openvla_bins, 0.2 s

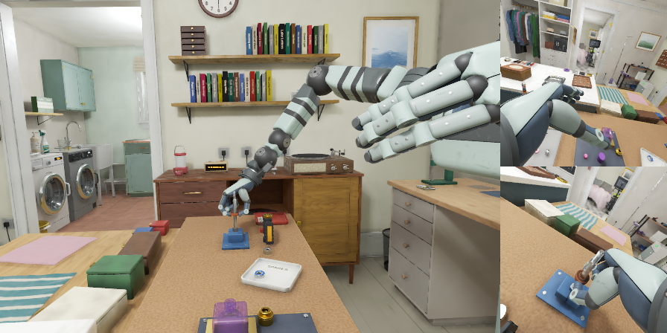R -44 143 863, 3 96 -28, -100 2 -4, 9, tips 14 24 91, 15 52 91, 5 38 53, -8 36 46. L 132 -32 255, -41 37 83, 89 -4 46, 81, tips 13 10 103, 18 -89 104, 3 -89 105, -11 -90 102. Base. Camera 338, -2 -99 -14

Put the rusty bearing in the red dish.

128 114 126 128 128 128 0 128 128 128 128 128 128 128 128 128 128 128 128 128 128 128 128 128 128 255 128 128 128 128 128 128 128 128 128 128 128 128 128 128 128
